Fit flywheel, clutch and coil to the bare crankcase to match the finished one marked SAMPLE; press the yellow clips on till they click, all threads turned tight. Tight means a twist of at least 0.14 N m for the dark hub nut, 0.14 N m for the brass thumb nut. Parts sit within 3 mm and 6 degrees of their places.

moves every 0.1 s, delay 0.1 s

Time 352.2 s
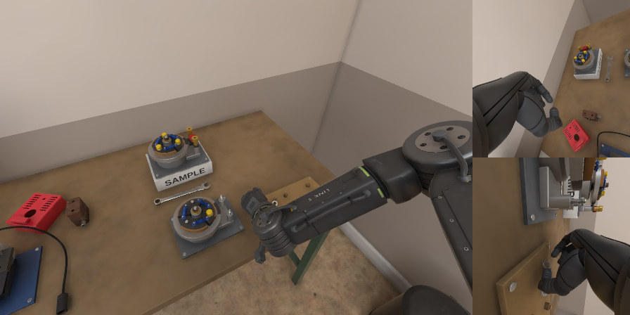C543 R518631341541573555423495564014t515521591i514558592m506537562r492534555l482533550e579555308 L390543317501600500473500404004t515473591i515449591m506464563r492466555l482467550e374533230

hold
hold
Rt500503500i500497500
Rt500505500i500495500
Ri500495500
Ri501495500
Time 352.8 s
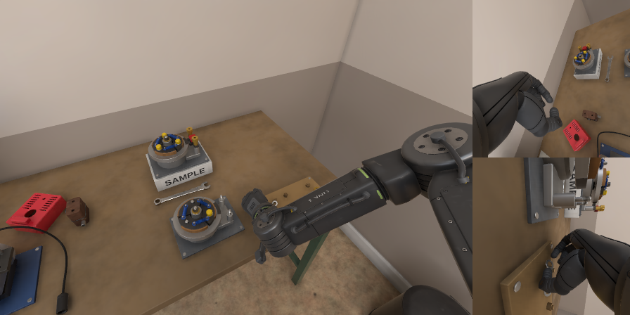C543 R518631341541573555423495564009t514524591i514555592m506537562r492534555l482533550e579555308 L390543317501600500473500404004t515473591i515449591m506464563r492466555l482467550e374533230

Ri501495500
Rt501501500i501495500
Rt500502500i500499500
Rt500500499i500498498
Rt500502498i500497497m500500497r500500498l500500498
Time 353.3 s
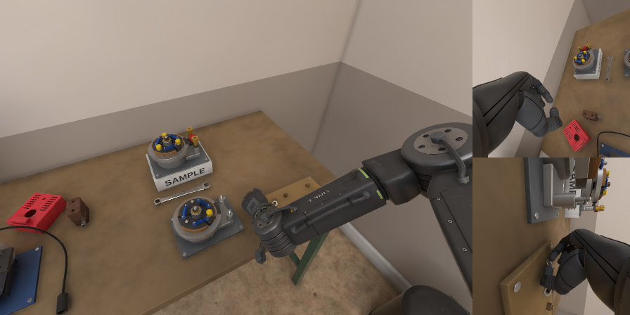C543 R518631341541573555423495564004t514527591i515550592m506537562r492534555l482533550e579555308 L390543317501600500473500404004t515473591i515449591m506464563r492466555l482467550e374533230

hold
Rt501503499i501496499r500500497l501500498
Rm500500497l501500498
Rt500501500i500497500r500500498
Rt500501500
